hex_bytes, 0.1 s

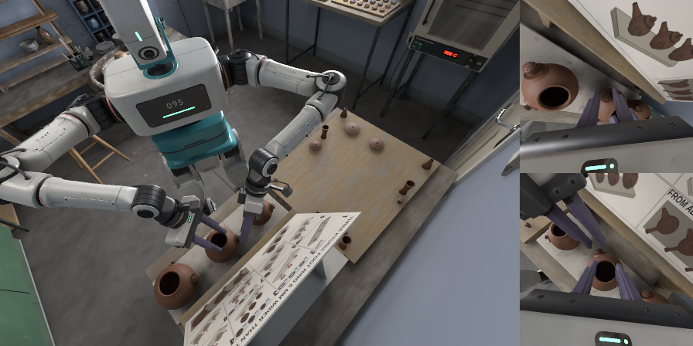R -185 695 214, 42 90 -8, -19 0 -98, 45. L -112 719 239, -30 84 -45, 1 -47 -88, 30. Base. Camera 836, -7 84 54, 100 9 0

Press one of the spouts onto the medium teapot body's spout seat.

800800800800800800A5F82D8386E682D8478779DE800800800
